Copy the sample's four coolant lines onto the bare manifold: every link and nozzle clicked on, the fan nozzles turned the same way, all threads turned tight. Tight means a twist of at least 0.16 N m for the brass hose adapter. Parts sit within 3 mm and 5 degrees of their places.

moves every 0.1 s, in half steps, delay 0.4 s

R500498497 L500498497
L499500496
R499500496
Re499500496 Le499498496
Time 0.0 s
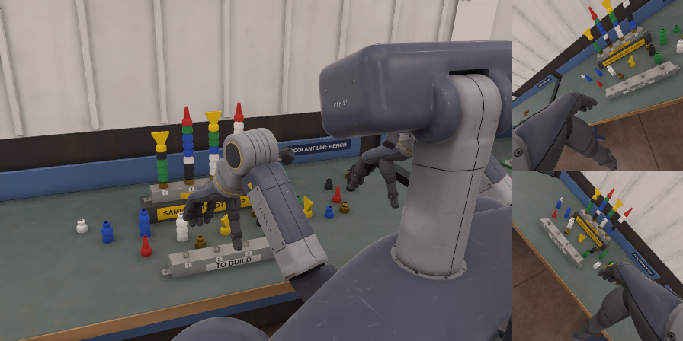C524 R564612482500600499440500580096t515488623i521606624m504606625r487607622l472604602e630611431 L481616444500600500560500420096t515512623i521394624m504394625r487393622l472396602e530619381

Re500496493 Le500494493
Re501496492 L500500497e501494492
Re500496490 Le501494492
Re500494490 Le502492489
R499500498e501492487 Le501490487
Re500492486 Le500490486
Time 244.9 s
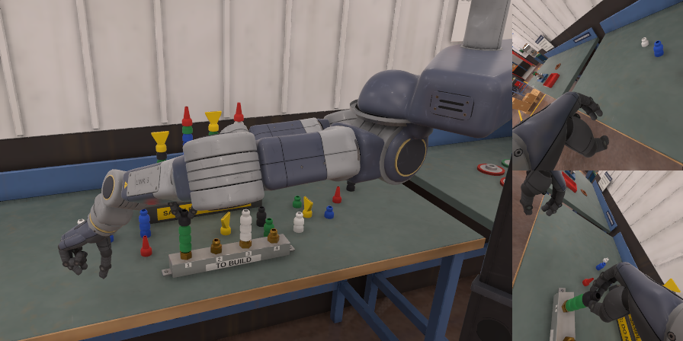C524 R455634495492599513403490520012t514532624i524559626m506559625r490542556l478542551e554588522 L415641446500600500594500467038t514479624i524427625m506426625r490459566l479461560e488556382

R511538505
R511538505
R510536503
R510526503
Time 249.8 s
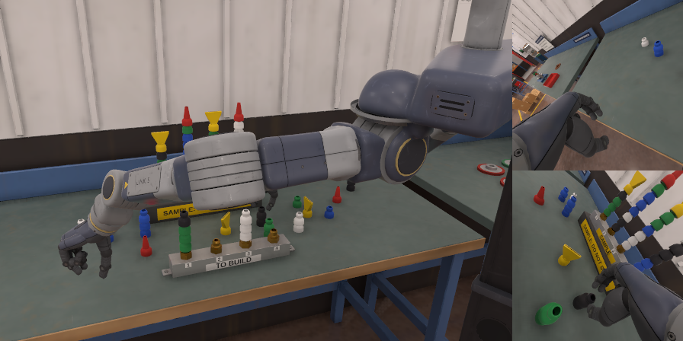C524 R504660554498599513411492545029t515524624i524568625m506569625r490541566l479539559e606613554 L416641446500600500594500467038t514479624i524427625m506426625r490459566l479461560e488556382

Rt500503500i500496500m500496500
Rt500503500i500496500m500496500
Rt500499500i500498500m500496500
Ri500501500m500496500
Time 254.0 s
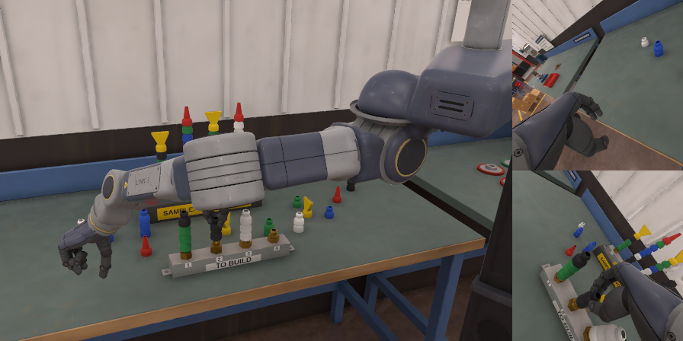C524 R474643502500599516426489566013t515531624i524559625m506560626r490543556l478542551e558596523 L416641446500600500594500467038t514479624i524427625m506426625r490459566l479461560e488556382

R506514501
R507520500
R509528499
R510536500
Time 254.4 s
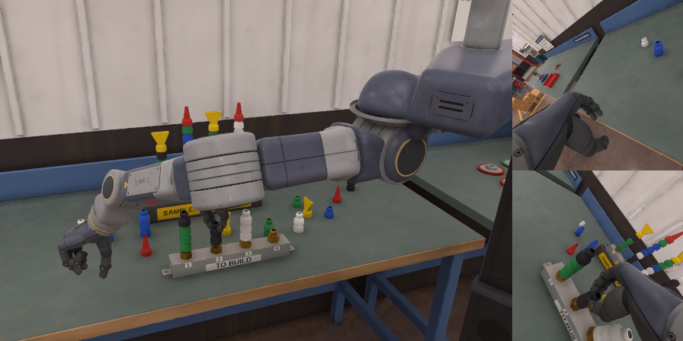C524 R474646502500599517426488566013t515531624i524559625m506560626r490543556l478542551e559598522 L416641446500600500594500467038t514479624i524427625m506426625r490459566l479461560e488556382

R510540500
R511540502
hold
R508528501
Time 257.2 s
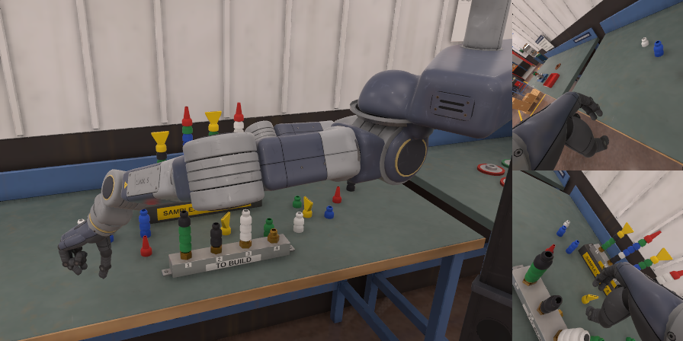C524 R481632522500599516429488569038t515520624i524574626m506574625r490541564l478540558e567596541 L415641446500600500594500467038t514479624i524427625m506426625r490459566l479461560e488556383

R569514605499508498500e578516545
R576514601500508500500e584522536
R581514597500508500500e587522529
R587516593499508498500e591520521
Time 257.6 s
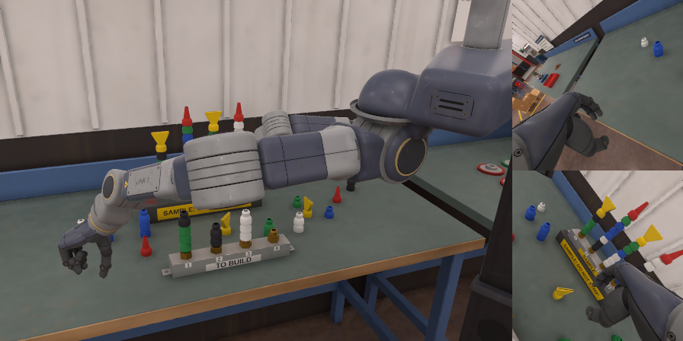C524 R492634547501599515433489574038t515520624i524574626m506574625r490540566l478539559e583600553 L416641446500600500594500467038t514479624i524427625m506426625r490459566l479461560e488556382

R594518585499506498500e595520514
R598516580500506500500e597520505
R601518578500508500500e595518496
R603520574499508498500e592518489
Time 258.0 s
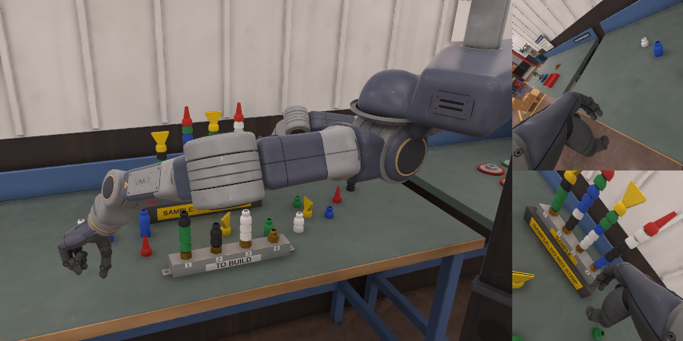C524 R509638570502599514438490578038t515520624i524574626m506574625r490540566l478539559e603605560 L416641446500600500594500467038t514479624i524427625m506426625r490459566l479461560e488556382

R603522567499508498500e588516482
R592524558500506500500e577514477
R577526546500506500500e560512477
R548526527
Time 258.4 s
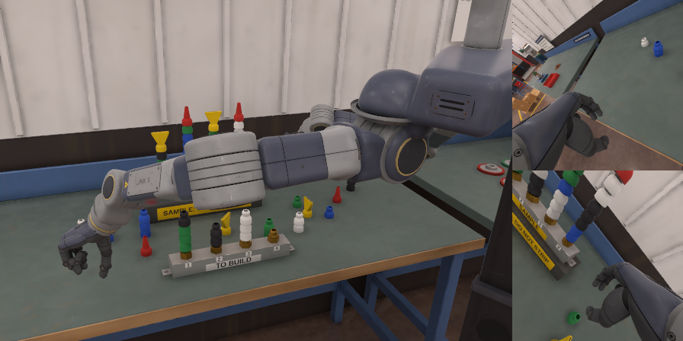C524 R531642587503599514442491581038t515520624i524574626m506574625r490540566l478539559e625609559 L416641446500600500594500467038t514479624i524427625m506426625r490459566l479461560e488556382

R522524511
R509516506
R505510504
hold
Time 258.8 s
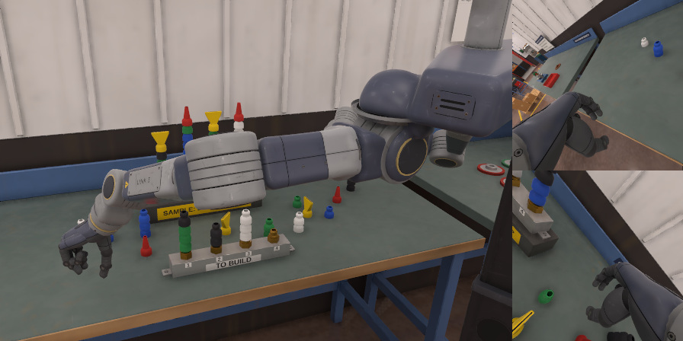C524 R549648599504599513446491584038t515520624i524574626m506574625r490540566l478539559e639613554 L416641446500600500594500467038t514479624i524427625m506426625r490459566l479461560e488556382

hold
hold
hold
R502500499
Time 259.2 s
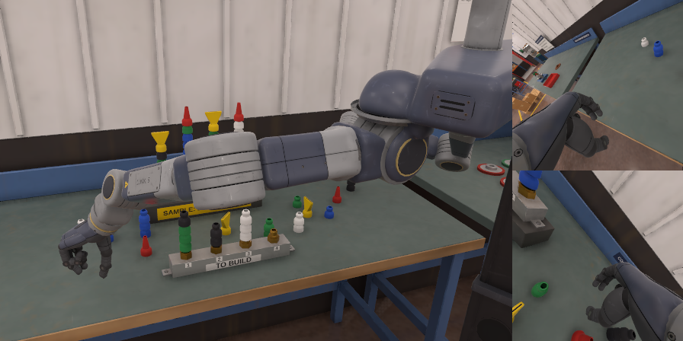C524 R551651600504599513446491584038t515520624i524574626m506574625r490540566l478539559e640613553 L416641446500600500594500467038t514479624i524427625m506426625r490459566l479461560e488556383

R500500497
hold
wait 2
B500503498
B501510492
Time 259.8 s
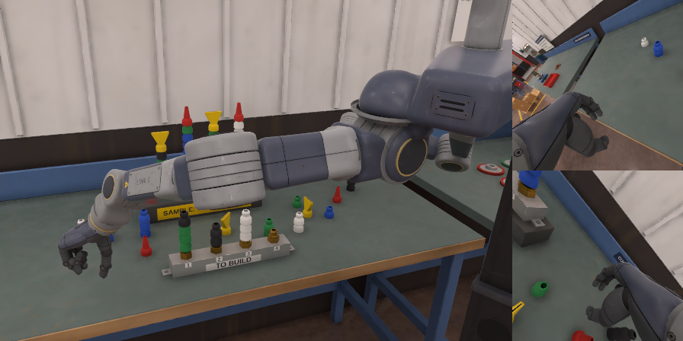C524 R551651600504599513446491584038t515520624i524574626m506574625r490540566l478539559e640614553 L416641446500600500594500467038t514479624i524427625m506426625r490459566l479461560e488556383

B502519483
B503529474
R495498493500500500500 B504539466
B506547460
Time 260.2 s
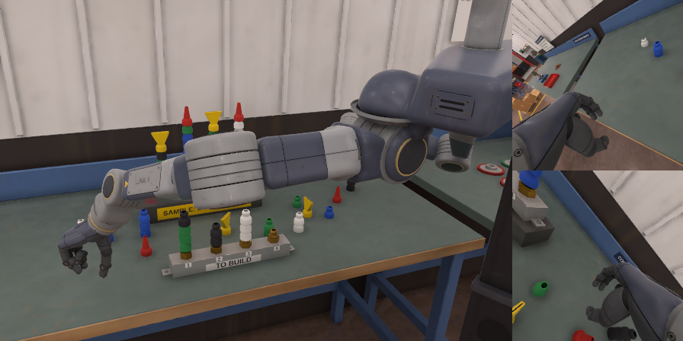C524 R552651599504599513447491584038t515520624i524574626m506574625r490540566l478539559e639614551 L415640447500600500594500466038t514479624i524427625m506426625r490459566l479461560e486556382

B507552454
R499498498 B507556450
B508559448
B508560447
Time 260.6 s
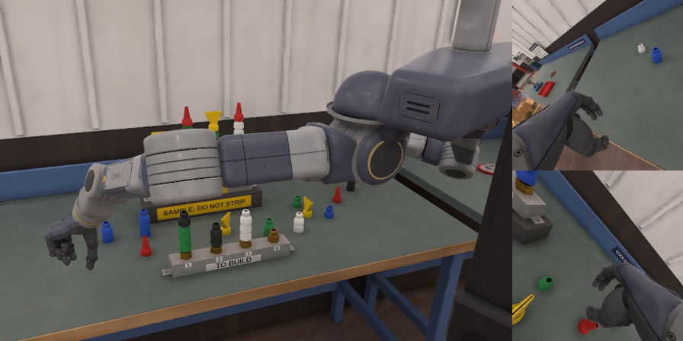C524 R554651593505599512455492589038t515520624i524574626m506574625r490540566l478539559e637614536 L403640455500600500590500457038t514479624i524427625m506426625r490459566l479461560e467557384

B508559448
B508557450
B507553454
B506546459
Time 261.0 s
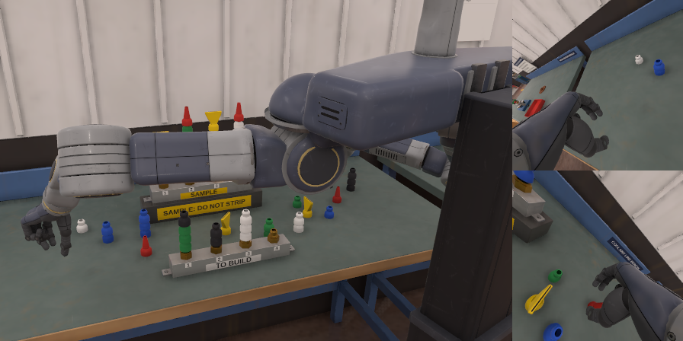C524 R557651582507599511470492595038t515520624i524574626m506574625r490540566l478539559e630614513 L385641470500600500582500443038t514479624i524427625m506426625r490459566l479461560e438557390

B505539465
B503531473
B502521481
B501510490
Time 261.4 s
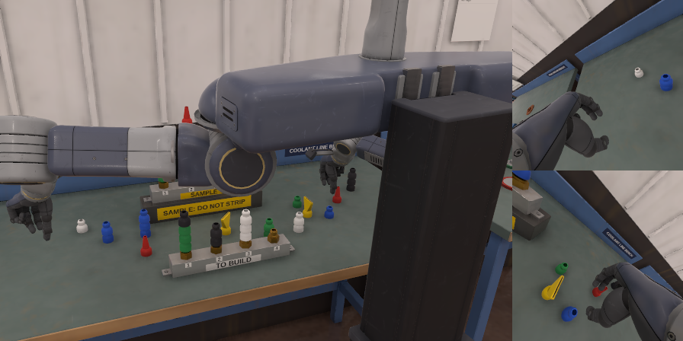C524 R557651572509599510484491598038t515520624i524574626m506574625r490540566l478539559e620614494 L371641486501600500573500432038t514479624i524427625m506426625r490459566l479461560e413556399

hold
hold
hold
hold
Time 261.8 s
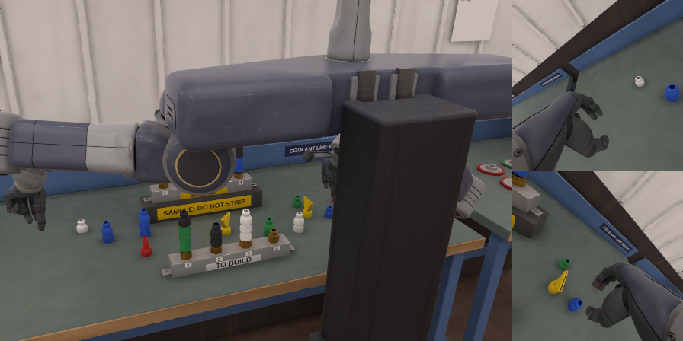C524 R557651568510599510490491599038t515520624i524574626m506574625r490540566l478539559e615614486 L367641493501600500569500427038t514479624i524427625m506426625r490459566l479461560e402556404

hold
R499498498
hold
hold
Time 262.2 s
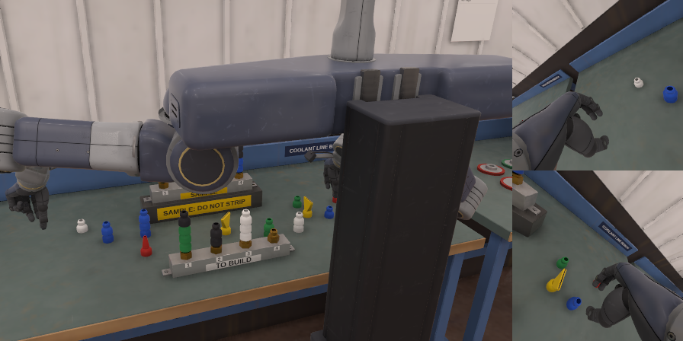C524 R558651568509599509490492599038t515520624i524574626m506574625r490540566l478539559e616614486 L368640494500600500569500427038t514479624i524427625m506426625r490459566l479461560e403556404

hold
R502514499 L508486504
R502528499 L514478512500504503500
R502530499 L530486533501508504500
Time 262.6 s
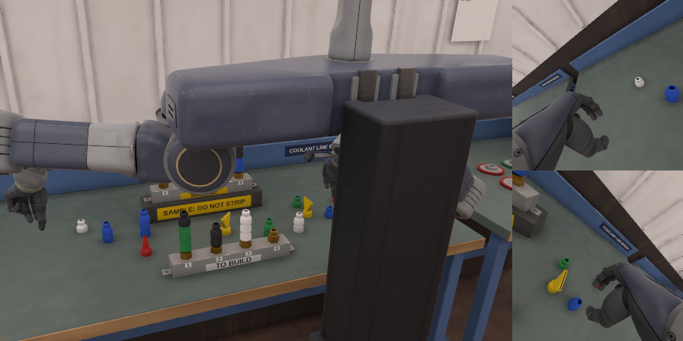C524 R558651568509599509490492599038t515520624i524574626m506574625r490540566l478539559e615614486 L367641493500600500569500427038t514479624i524427625m506426625r490459566l479461560e403556404

R504524499 L548502554500512507500
R504518499 L563514573499516508500e497510558
R503512500 L572520584500520510500e499518572
L574526587501520509500e503526574
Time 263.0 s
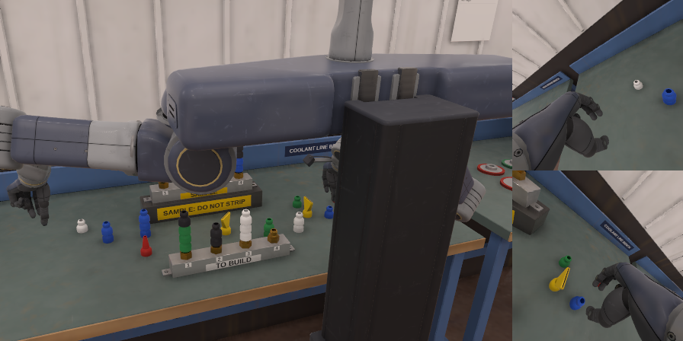C524 R558656568509599509490492599038t515520624i524574626m506574625r490540566l478539559e615615484 L370638497499600500567501425038t514479624i524427625m506426625r490459566l479461560e403555406

L573530583501520509500e507532576
R500498497e501498504 L564530570501516509500e511532568
L551530555503514508500e512532555
L529530531
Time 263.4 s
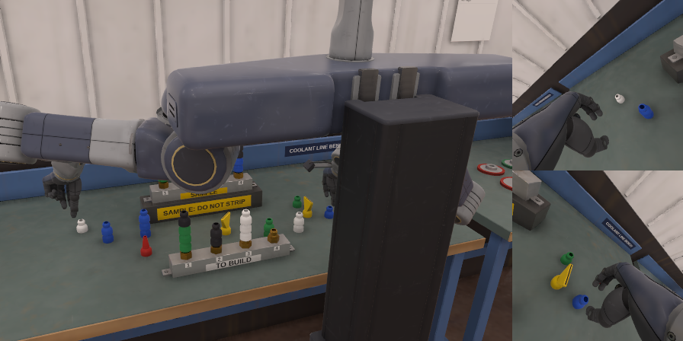C524 R558659569509599509490492599038t515520624i524574626m506574625r490540566l478539559e614616483 L385643515492600501555505417038t514479624i524427625m506426625r490459566l479461560e402559420

L512524511501504502500
L503516500
L502510499
R502500499
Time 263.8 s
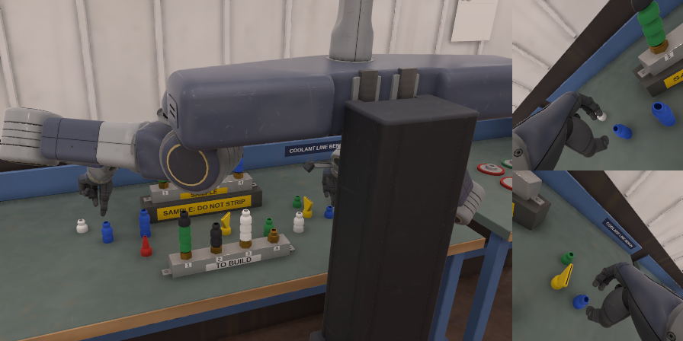C524 R558659569509599509490492599038t515520624i524574626m506574625r490540566l478539559e614616484 L396650527487599503546508412038t514479624i524427625m506426625r490459566l479461560e405566432

L500500500
hold
hold
hold
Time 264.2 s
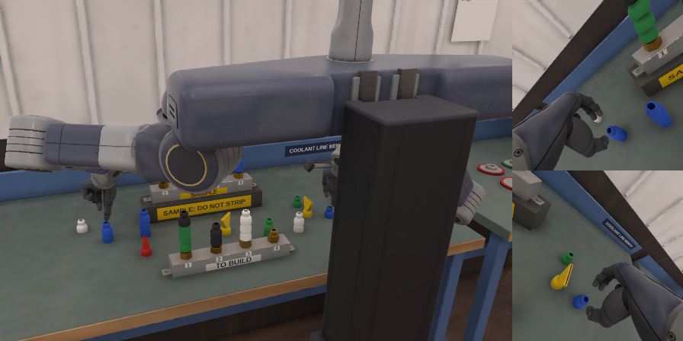C524 R558659568509599509490492599038t515520624i524574626m506574625r490540566l478539559e614616484 L396653528487599503546508411038t514479624i524427625m506426625r490459566l479461560e405568433

L502514496t501496500i500504500m500505500
L501530494
L502538496i500504500m500505500
L500538497t500497500i500504500m500505500e507524510
L500528497t500497500i500504500m500505500
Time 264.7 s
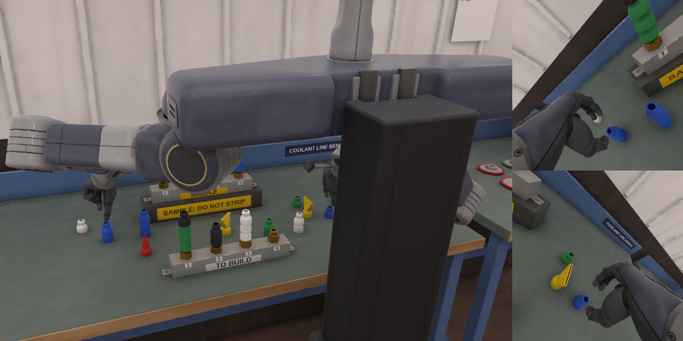C524 R558659569509599509490492599038t515520624i524574626m506574625r490540566l478539559e614616484 L396653528487599503546509411038t514479624i524427625m506427625r490459566l479461560e405569433

L503516498t500497500i500504500m500505500
Lt500497500i500504500m500505500
Lt500496500i500504500m500505500
Li500504500m500505500
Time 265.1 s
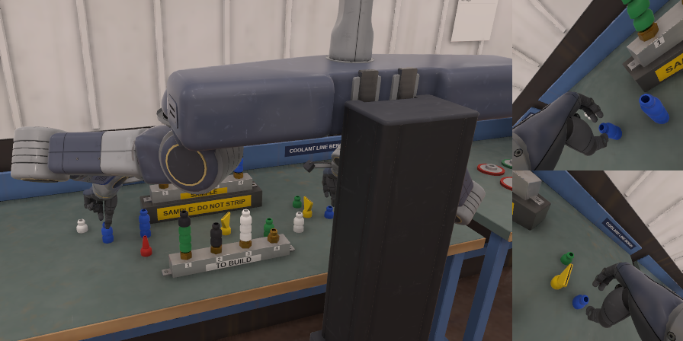C524 R558659569509599509490492599038t515520624i524574626m506574625r490540566l478539559e614616484 L396661528487599503546508411027t515475624i524432625m506433625r490459566l479461560e406574434

Lt500496500i500504500m500505500
Lt500501500i500504500m500501500
Li500504500m500500499
Li500504500m500499499
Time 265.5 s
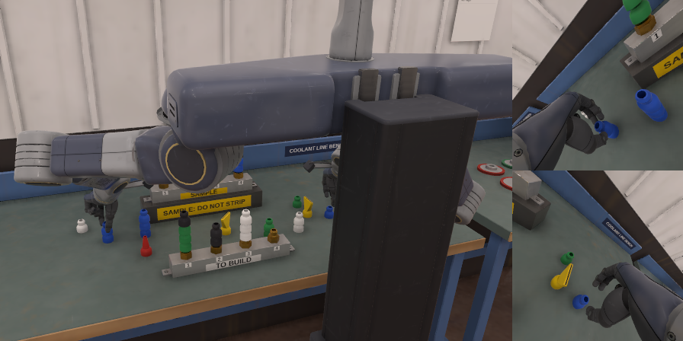C524 R558659568509599509490492599038t515520624i524574626m506574625r490540566l478539559e614616484 L396663528487599503546509411018t515471624i524437625m506439625r490459566l479461560e406575434

Lt500499500i500501500m500501500
Lt500490498i499502499m500505499r500500499l500499499
L500496497t501484496i499504498m499507497r500500497l501500497
L502480499t501486496m499506497
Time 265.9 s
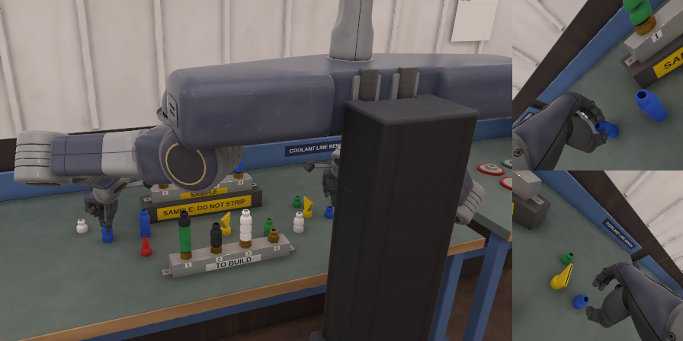C524 R558659569509599509490492599038t515520624i524574626m506574625r490540566l478539559e614616484 L396663528487599503546509411016t515472624i524441625m506440625r490459566l479461560e406575434

L502458499t501486496i499506498m499507497r500500497l501499497
L504434499r500500497l501500497e493454493
L510418500e493442497
L535408507500504500500r500500497l500500498e496438501
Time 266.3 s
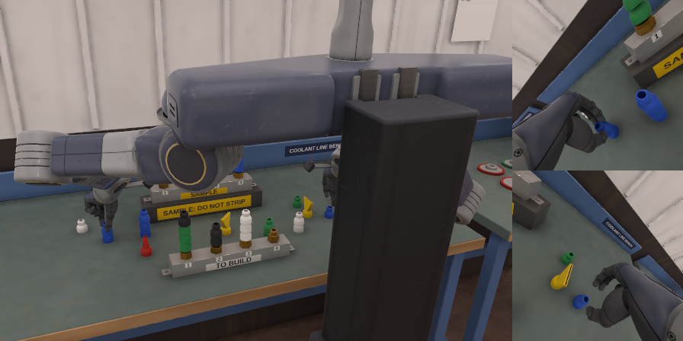C524 R558659569509599509490492599038t515520624i524574626m506574625r490540566l478539559e614616484 L396662527487599503546508411013t515470624i524442625m506441625r490459564l479461558e406574434

L562410515500510500500e504440512
L588430524500514500500t501486496i499507498m500507497r500500497l500500498e508454521
L606454528500516500500t501485495m500508496l500499498e513476535
L613470525500518500500t501483495i498508497r500499497e517486545
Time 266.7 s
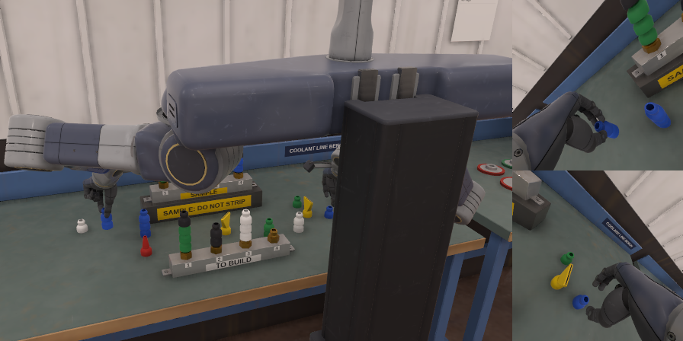C524 R558659568509599509490491599038t515520624i524574626m506574625r490540566l478539559e614616484 L398647528487599503545509411013t515469624i524442625m506441625r490460561l479461555e405563432

L617478523500518500500t501482495i498509497m500510496l500499499e519494548
L619484516499518498500l500499499e521496547
L620488511499520498500t502481494r499499499e524500552
L620490504500520500500m499511495l500499499e525502549
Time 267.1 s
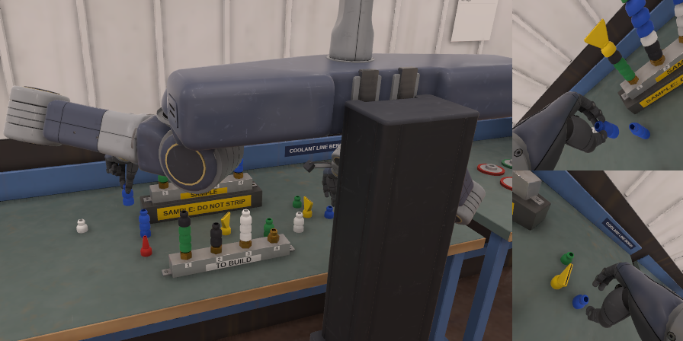C524 R558659569509599509490492599038t515520624i524574626m506574625r490540566l478539559e614616484 L418633534487599505535509407012t515469624i524442625m506441625r490460558l479460553e407555439

L620492496500520500500r499499499e525504546
L618496487500520500500r500499499e527508545
L618496480502518499500e529506545
L617500471502518499500e536506548
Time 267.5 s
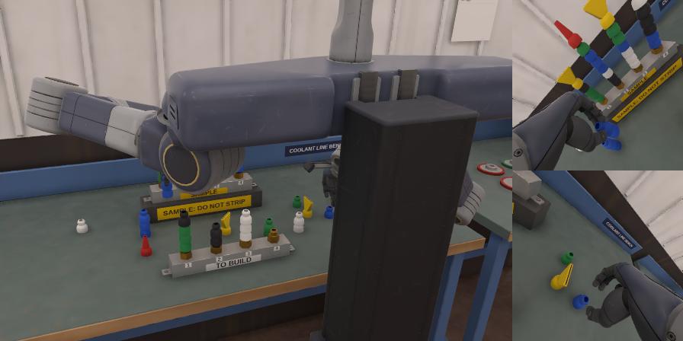C524 R558659569509599509490492599038t515520624i524574626m506574625r490540566l478539559e614616484 L444630537488599506521508403012t515469624i524443625m507441626r490458557l478459551e412554449

L616502463500520500500e538508547
L612502458500520500500e539508546
L611504453500518500500e542516546
L608510448499518498500e547520545
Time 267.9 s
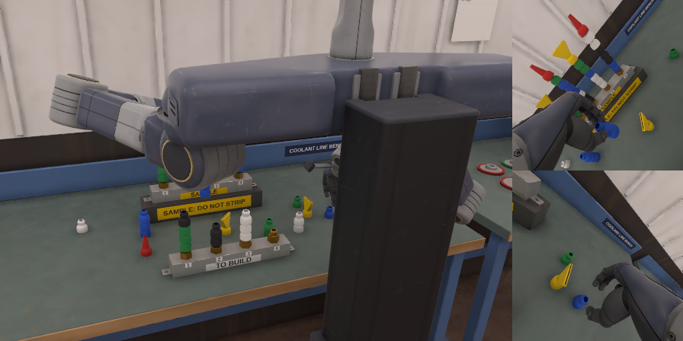C524 R558659569509599509490492599038t515520624i524574626m506574625r490540566l478539559e614616484 L471629534489599508507509401012t515469624i524443625m506442626r490457556l478458551e419556459

L601518449499518498500e554522545
L580532458500514500500
L557544467500510500500
L531540481
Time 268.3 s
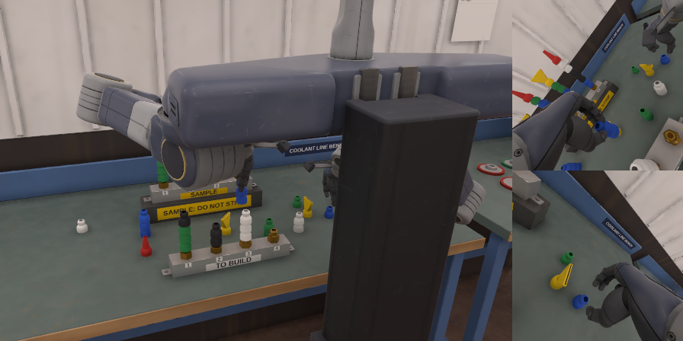C524 R558659569509599509490492599038t515520624i524574626m506574625r490540566l478539559e614616484 L496630524490599510492509401012t515469624i524443625m506442626r490457556l478458551e428559469

L507530493
L498520497
L498512497e504500502
L499504498e504496502
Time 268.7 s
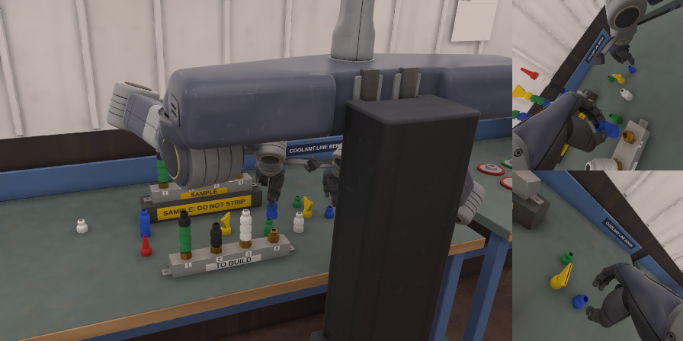C524 R559659569509599509490492599038t515520624i524574626m506574625r490540566l478539559e614616484 L512638516491599510483508402012t515469624i524443625m506442626r490457556l478458551e437566475

L500500500
hold
hold
hold
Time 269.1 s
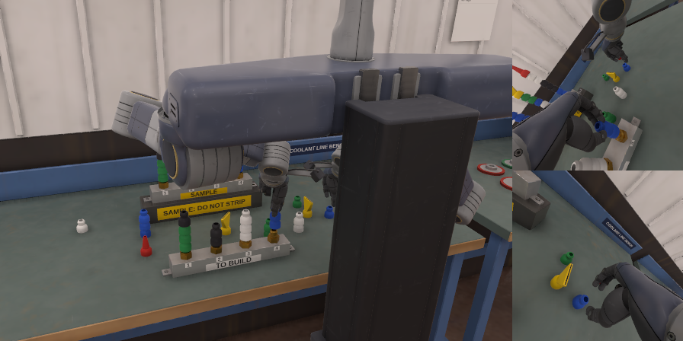C524 R558659569509599509490492599038t515520624i524574626m506574625r490540566l478539559e614616484 L512642516491599510483508402012t515469624i524443625m506442626r490457556l478458551e438567476

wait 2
L497498495
hold
L498500497
hold
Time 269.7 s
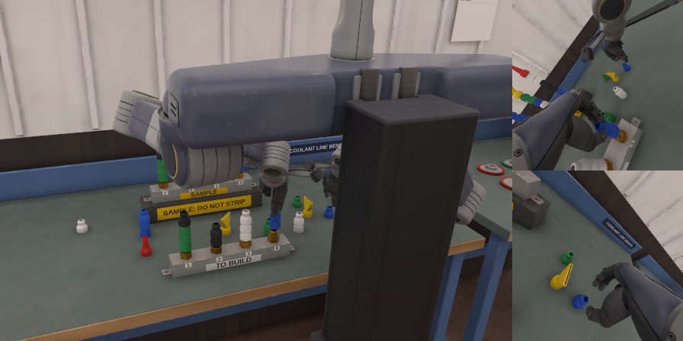C524 R558659569509599509490492599038t515520624i524574626m506574625r490540566l478539559e614616484 L512642516492599510483508402012t515469624i524443625m506442626r490457556l478458551e438567476

hold
L499502496501500504500
L498506494502500506500
L498510494
L499514496501500502500
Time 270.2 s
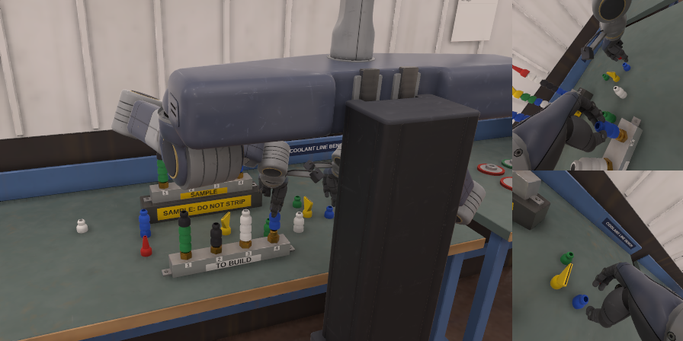C524 R558659569509599509490492599038t515520624i524574626m506574625r490540566l478539559e614616484 L512642516492599510483508402012t515469624i524443625m506442626r490457556l478458551e437567475

L499514496
L498514497
L498516497
L498516497
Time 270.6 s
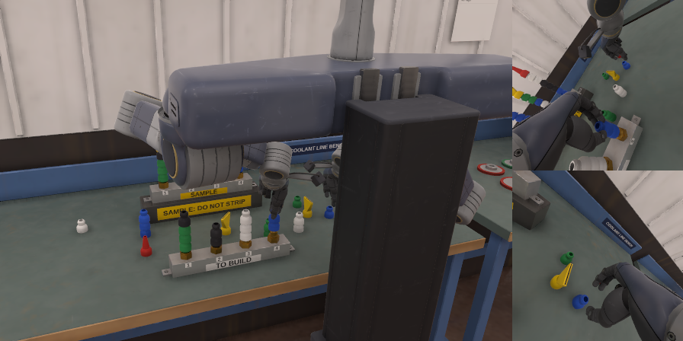C524 R559659569509599509490492599038t515520624i524574626m506574625r490540566l478539559e614616484 L512644515489599511483509402012t515469624i524443625m506442626r490457556l478458551e439569476

L495522493
L494530495
L493536493e506512501
L493540493e503514500
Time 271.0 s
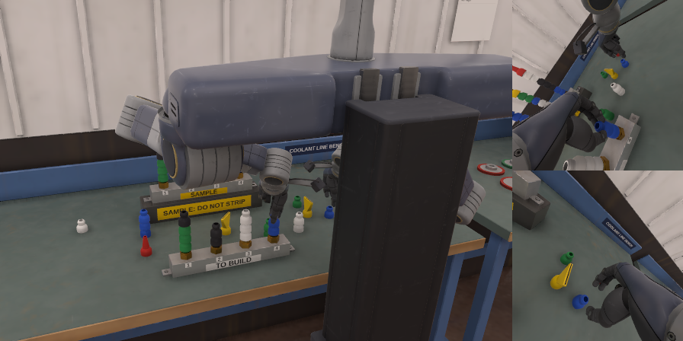C524 R558659569509599509490492599038t515520624i524574626m506574625r490540566l478539559e614616484 L512647515489599512482509402012t515469624i524443625m506442625r490457556l478458551e439571476

L491540491
L493538493
L494530495
L495518493
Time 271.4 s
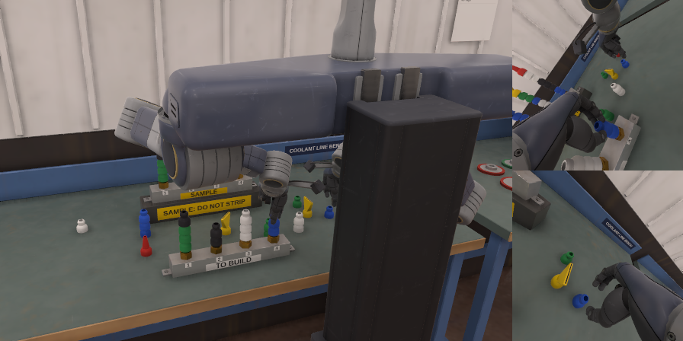C524 R559659568509599510490491599038t515520624i524574626m506574625r490540566l478539559e614616484 L512647515489598513482511402012t514469624i524442625m506441625r490457556l478458551e439571476

L497510495
L498504497
hold
L497504495
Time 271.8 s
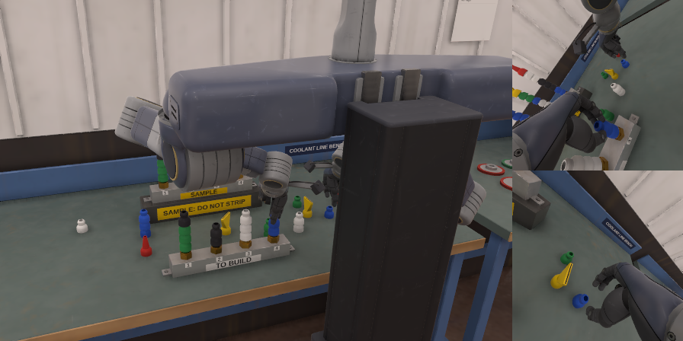C524 R559659568509599509490491599038t515520624i524574626m506574625r490540566l478539559e614616484 L512647515489599513482511402012t514469624i524442625m506441625r490457556l478458551e439571476

hold
hold
R498514497t500504500i500495500m500496500 Lt502485495i498507497m500508496
R495528496m500495500 Lt500495499i499502499m500503499
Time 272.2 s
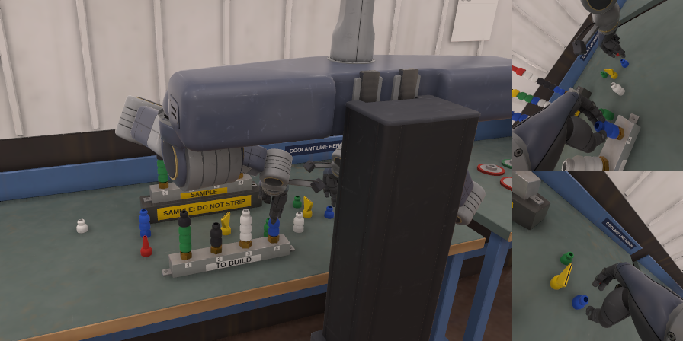C524 R558659569509599509490492599038t515520624i524574626m506574625r490540566l478539559e614616484 L512647515489599511482509402012t515469624i524442625m506441626r490457556l478458551e439571476

R495534496t500504500i500494500 Lt500501500i500499500m500499500
R495534496t500504500i500494500m500495500 Lt500502500i500498500m500498500
R498526497t500504500i500494500m500495500 L498504497t500503500i500497500m500497500
R499516498i500494500m500495500 L498500497t500505500i500496500m500496500
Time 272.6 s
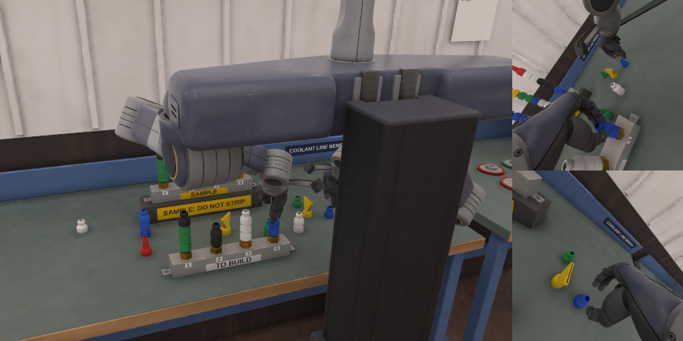C524 R558662568509599509490492599032t515523624i524570626m506571625r490540566l478539559e614617483 L512647515489599511482509402013t515469624i524442625m506441626r490457556l478458551e439571476

Rt500504500i500494500m500495500 L498478497t500513500i500486500m500487499r500500503l500501504e498480501
Rt500504500i500494500m500495500 L498450497t501510500i500484499r500501504l500501503e496462501
Rt500504500i500494500m500495500 L493428497t501505501i500490500m500492500r500502507l501502506e487452495
Rt500499500i500499499m500495500e500498503 L480420499500498500500i500498500m500498500r500501504l500501503e475450486
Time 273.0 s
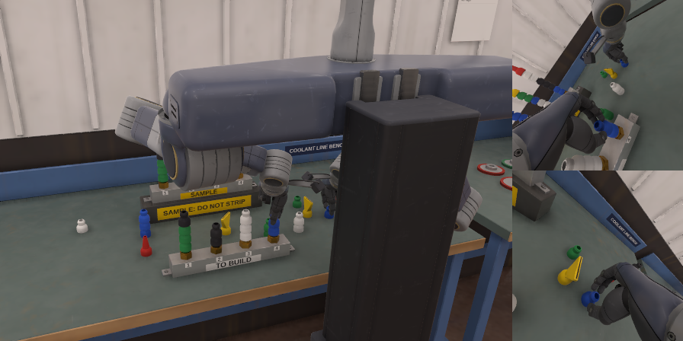C524 R558668568509599509490492599022t515527624i524563626m506565625r490540566l478539559e612619481 L512647515488599511482509402019t514472624i524438625m506438626r490457556l478458551e439571476

Rm500495500 L444436508500490500500t500498500r500500504l500500503e453454467
Rm500495500 L406462515500484500500r500500502l500500502e434464448
R498500497t501510498i499494499m500498499r500500499 L385484517499482498500i500501500r500500502e431478436
Rt501517496i499491498m500496497r500500497l501500497 L379502516499482498500r500500502e432492431
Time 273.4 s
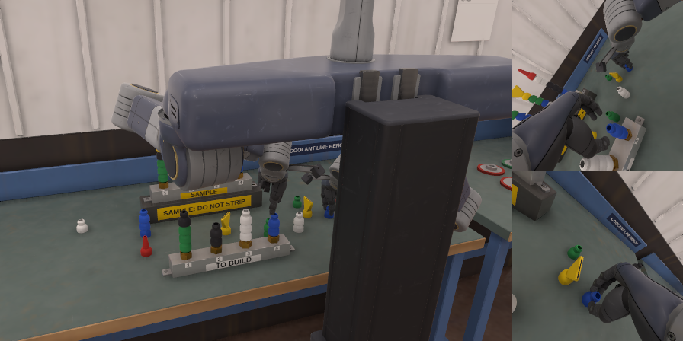C524 R558668568509599509490492599016t515528625i524559626m506560625r490540566l478539559e612619481 L510633515488599511483509402040t515481625i524425625m506426626r490459562l478460556e436561475

Rt501513497i499494499m500498498 L381510518500482500500r500500502l501500501e444496434
R500496497t501513497i499493498m500496497r500500497 L383514519500480500500e451498437
R502478499t502514496i498492498m499494497r500500497l501500498 L383516519500480500500r500501501e462502443
R502454499t502515496i498491497m499493497l500500498 L383518519500482500500l500501501e466500445
